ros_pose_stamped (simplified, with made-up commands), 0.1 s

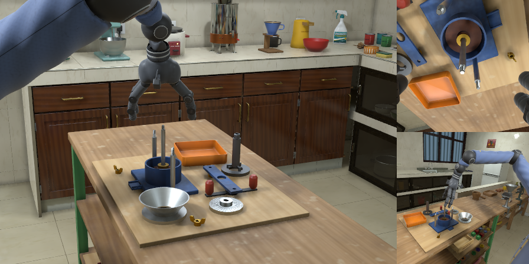R 713 -48 230, 17 30 -94, -86 50 0, 141, tips 0 -83 177, 15 81 178, -15 81 179. Base. Camera 207 -1338 616, 41 86 -30, 90 -43 2
pose: {position: {x: 0.7132, y: -0.0478, z: 0.2300}, orientation: {x: -0.490, y: 0.854, z: 0.089, w: 0.151}}
gripper: {position: 0.1414}
thumb: {thumb_x: 0.0000, thumb_y: -0.0828, thumb_z: 0.1769}
index: {index_x: 0.0152, index_y: 0.0813, index_z: 0.1782}
middle: {middle_x: -0.0152, middle_y: 0.0808, middle_z: 0.1786}
base: {forward: 0.0000, left: 0.0000, turn_left: 0.000}

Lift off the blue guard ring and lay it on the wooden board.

pose: {position: {x: 0.7123, y: -0.0480, z: 0.2198}, orientation: {x: -0.490, y: 0.854, z: 0.088, w: 0.151}}
gripper: {position: 0.1351}
thumb: {thumb_x: 0.0000, thumb_y: -0.0768, thumb_z: 0.1769}
index: {index_x: 0.0152, index_y: 0.0763, index_z: 0.1782}
middle: {middle_x: -0.0152, middle_y: 0.0768, middle_z: 0.1786}
base: {forward: 0.0001, left: 0.0000, turn_left: 0.001}
